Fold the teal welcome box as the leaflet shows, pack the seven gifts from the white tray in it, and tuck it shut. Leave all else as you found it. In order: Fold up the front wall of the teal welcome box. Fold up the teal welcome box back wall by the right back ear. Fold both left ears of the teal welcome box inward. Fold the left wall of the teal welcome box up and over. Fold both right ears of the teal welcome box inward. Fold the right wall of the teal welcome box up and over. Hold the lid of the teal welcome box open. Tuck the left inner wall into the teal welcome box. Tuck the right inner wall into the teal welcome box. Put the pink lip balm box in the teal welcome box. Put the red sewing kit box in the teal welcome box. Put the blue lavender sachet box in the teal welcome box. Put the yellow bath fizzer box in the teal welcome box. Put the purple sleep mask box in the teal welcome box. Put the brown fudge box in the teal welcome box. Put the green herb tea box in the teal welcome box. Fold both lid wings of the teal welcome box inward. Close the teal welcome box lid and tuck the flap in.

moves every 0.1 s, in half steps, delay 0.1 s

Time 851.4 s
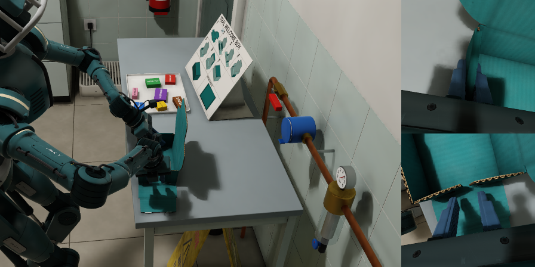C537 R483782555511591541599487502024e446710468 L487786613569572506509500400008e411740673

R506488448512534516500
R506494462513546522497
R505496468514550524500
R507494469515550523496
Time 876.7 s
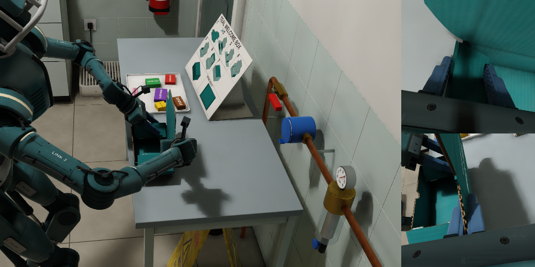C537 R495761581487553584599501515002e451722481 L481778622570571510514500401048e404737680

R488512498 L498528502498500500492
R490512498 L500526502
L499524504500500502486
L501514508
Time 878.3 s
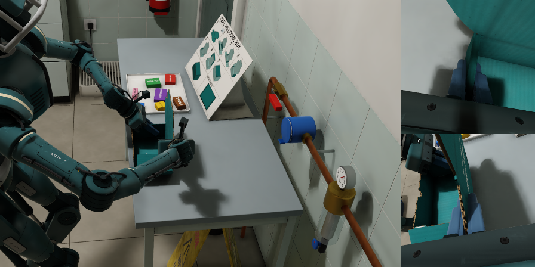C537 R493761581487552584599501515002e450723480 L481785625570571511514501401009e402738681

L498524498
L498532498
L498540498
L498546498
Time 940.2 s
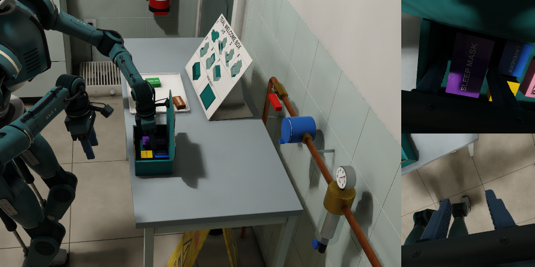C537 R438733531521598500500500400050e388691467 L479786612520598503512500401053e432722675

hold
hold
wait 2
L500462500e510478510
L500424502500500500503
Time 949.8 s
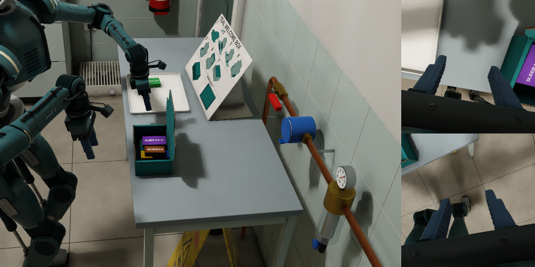C537 R438733531521598500500500400050e388691467 L470769650521598503517500401062e417710710

L486514626500496500500
L488512624500496500500
L486514626500496500500
L486514626502496500500
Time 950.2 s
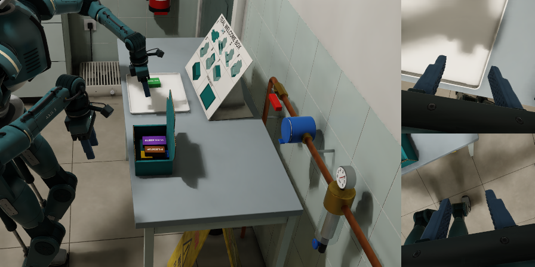C537 R438733531521598500500500400050e388691467 L467771678520598504520500402062e400703723

L486514624502494500500
L488512612
L490510596500496500500
L492508568
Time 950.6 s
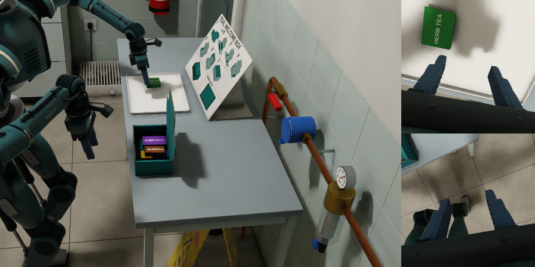C537 R438733531521598500500500400050e388691467 L464774704520598505523500403062e388697730

L496504542
L498502518
hold
hold
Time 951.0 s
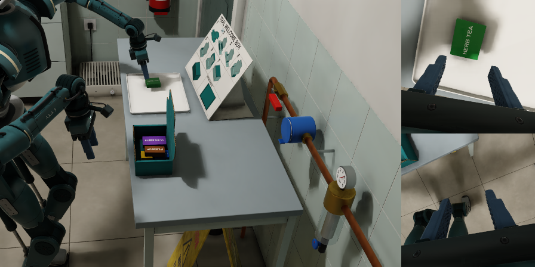C537 R438733531521598500500500400050e388691467 L463775715520598505524500403062e385695731

L522518508
L540536514
L540546514500502500500
L528544510500502500500
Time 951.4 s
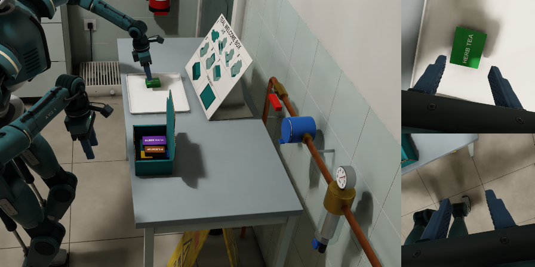C537 R438733531521598500500500400050e388691467 L467779716520598505524500403062e388698729

L514540506e526518488
L506536502
L502520500
L498508500
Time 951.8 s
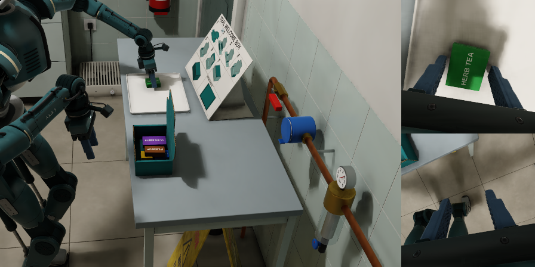C537 R438733531521598500500500400050e388691467 L472788718520598505523500403062e393703726

hold
L500500500500500500486
hold
hold
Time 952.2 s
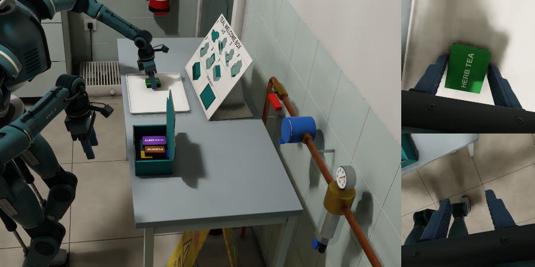C537 R438733531521598500500500400050e388691467 L471789718520598505523500403056e394703726

hold
L500500500500500500494
hold
hold
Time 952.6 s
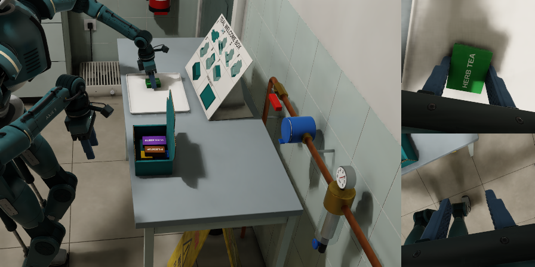C537 R438733531521598500500500400050e388691467 L471789718520598505523500403049e394703726

hold
L500460500
L500422496
L500414482
L500428458500502500500
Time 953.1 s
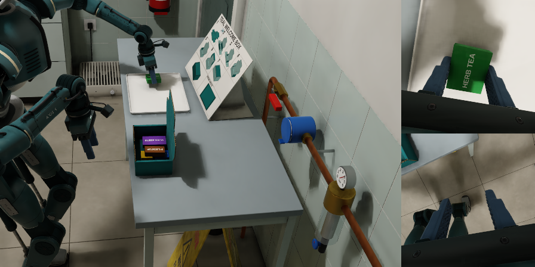C537 R438733531521598500500500400050e388691467 L471781717520598505523500403048e392700728

L500456424
L500480398500504500500
L500490384
L500492382500504500500e546516478
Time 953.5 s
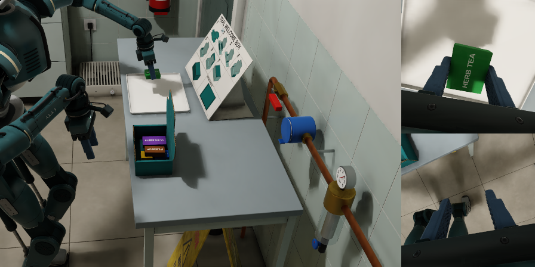C537 R438733531521598500500500400050e388691467 L471770702521598505521500402048e393699728

L500492384500504500500
L500492384500504500500
L500492384498504500500
L502494384498504500500
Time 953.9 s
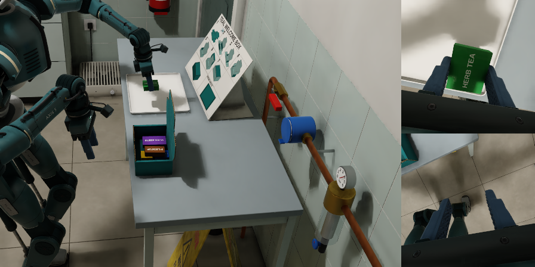C537 R438733531521598500500500400050e388691467 L471769677521598504519500402048e403703722

L504496384500504502500
L506498384500504500500e568524434
L510502384500504500500e566520428
L514504386500504500500e562522420
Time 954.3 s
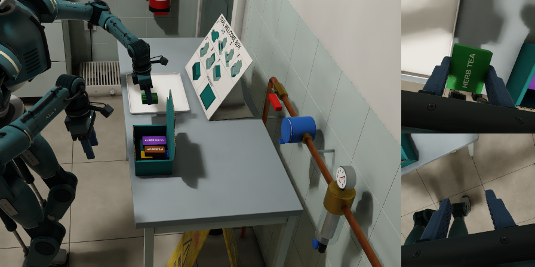C537 R438733531521598500500500400050e388691467 L472768651520598503516500401048e417709710

L516506386500504500500e558520414
L520508388
L520508398498504498500
L518510414
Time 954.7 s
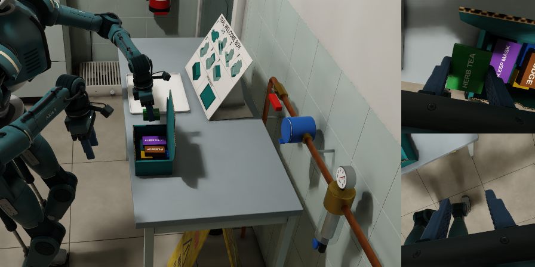C537 R438733531521598500500500400050e388691467 L476769626520598503514501401048e430714691

L514508440
L508504462
L504502484
L502500496
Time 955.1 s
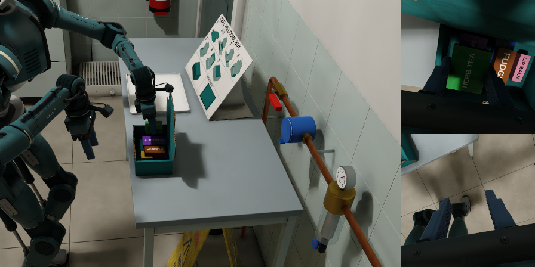C537 R438733531521598500500500400050e388691467 L479771612521598502512500401048e434716678

hold
hold
L500530500
L500558502
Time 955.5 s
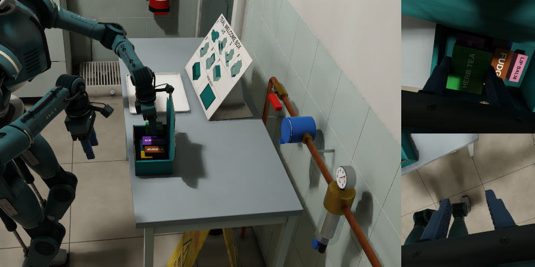C537 R438733531521598500500500400050e388691467 L479771611521598502512499401048e435716677

L500556500
L500534500500502500514
L500516500500502500504
L498506500500500500507
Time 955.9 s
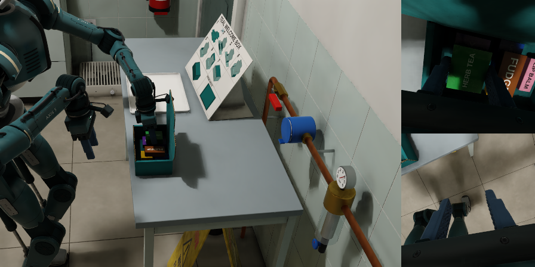C537 R438733531521598500500500400050e388691467 L479781611521598502511500401054e433720676

hold
hold
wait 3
L502464500e510478506
L502428502
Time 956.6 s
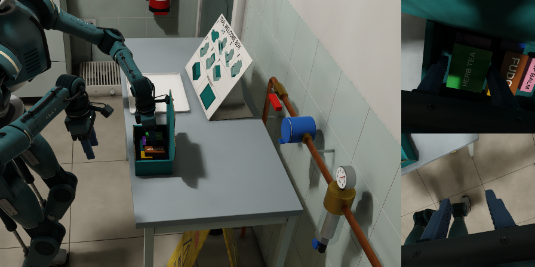C537 R438733531521598500500500400050e388691467 L479782611521598502512500401057e432721676

L498412504
R504500502500496500503 L490416508500502500495
R530500516502476500500 L476422524500516500500
R558500532502456500494 L460428544500530500491
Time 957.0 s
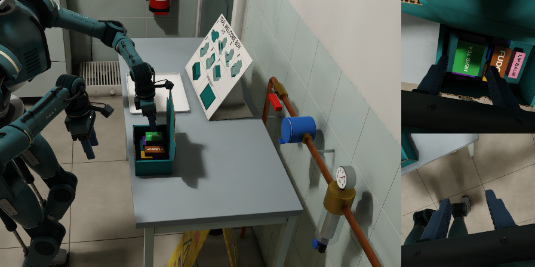C537 R438733531521598500501500400053e388691467 L478765612521598502511500401054e435713679

R572498538502446500500 L454432556500538500500
R572498538502444500496 L458438558498542502500
R570498536502444500500 L472446550498546502500e472462568
R570498536502444498500 L488456542498552500497
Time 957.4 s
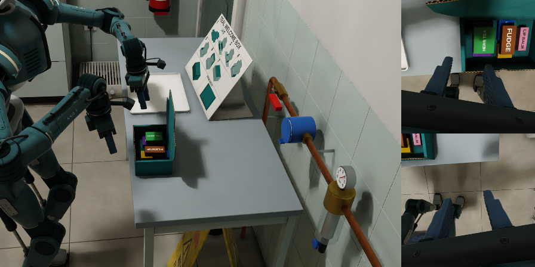C537 R452733539519598509537502407045e400696472 L469750623521598496485499401045e431707695

R570500536502444498500 L500462536498556500507
R568500538502444500496 L506464534498556500500
R568500538504444500500 L514468532498556500500
R568502538504444498500 L518474530498556500500
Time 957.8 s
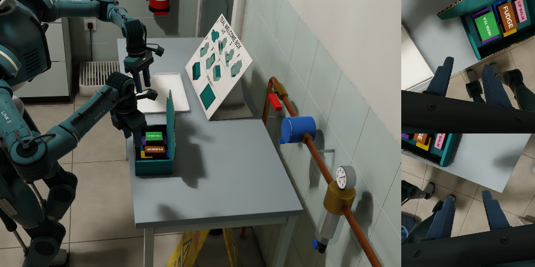C537 R467733547513598518572503431041e413699481 L468740631518597486447497415042e425700705

R568508538502446498500 L526480526498556500500
R566512542502446498500 L534488520498556500503
R566520546502444498500e554496566 L548500512498556500500
R566526548502444498500 L562512502496558498495
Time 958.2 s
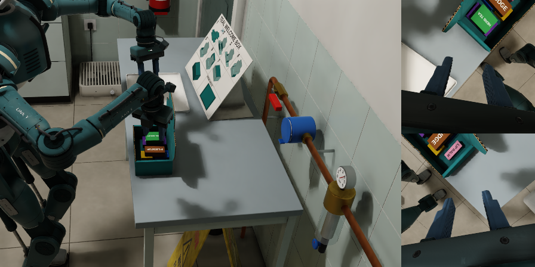C537 R482734555504597524594504466041e425700493 L473736637510597478417496444045e424698707

R566530550502444498500 L574526494496558498500
R560532548502448500500 L574532490498552498500
R536520528502468498500 L546522492500532498500
R512506508
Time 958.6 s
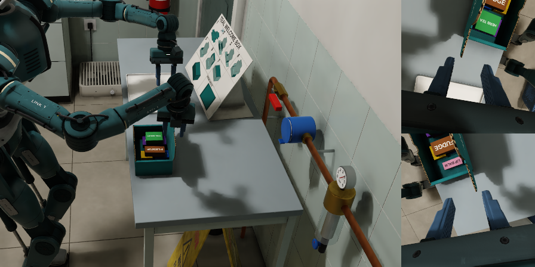C537 R496740566493596525600505507041e437699512 L488740636500596474402495483040e431699698

hold
hold
L502502502500500500500
R500502500
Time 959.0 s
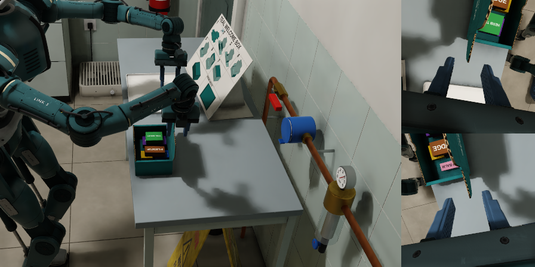C537 R497741567493596526599504512041e438699514 L490741636500597474401496488040e432699696

hold
hold
hold
R498520504500500500494 L498520492500500500495
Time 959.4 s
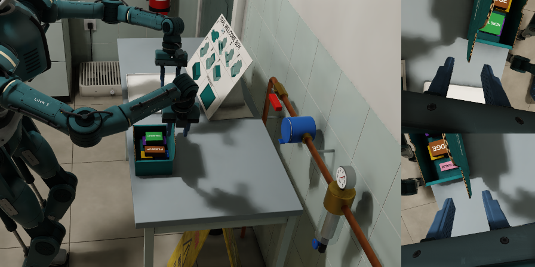C537 R497741567494596525599503512041e438699513 L490741636500596474401496488040e432699696

R496540510500500500490 L498540486500500500490
R494550512 L498550484
R496548512500498500495 L498548484500500500486e500514492
R494548510 L496548484
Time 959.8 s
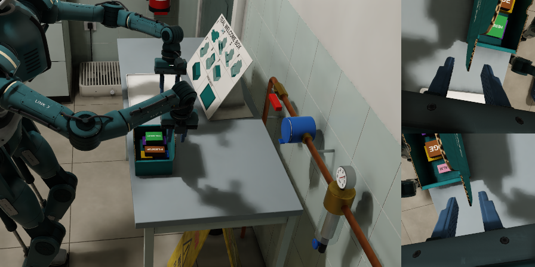C537 R497750569493596525599504512027e437702514 L490750633499597474401496488038e432702695

R494544510 L496542486
R496528506 L498528490500498500500
hold
L500500500
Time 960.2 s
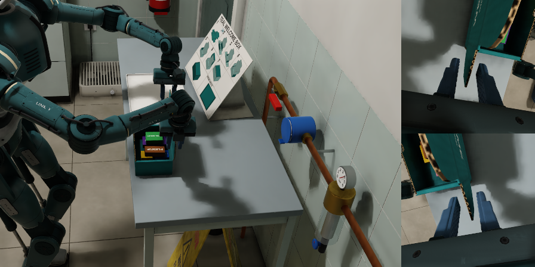C537 R496757571493596525599504513026e436706516 L489757631500597474401496487026e432705693

R500500500500500500486 L500498502500500500486
R500500500 L500500500
L500500500
hold
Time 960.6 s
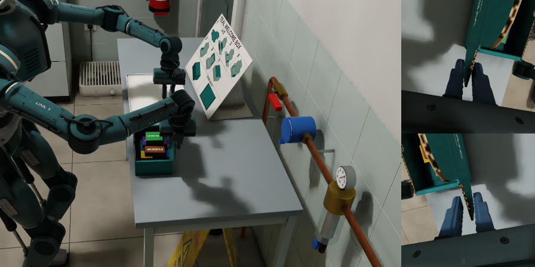C537 R496757571493596526599504513013e436706516 L489757631500597474401496487012e432706693

R500500500500500500488 L500500500500500500488
hold
hold
hold
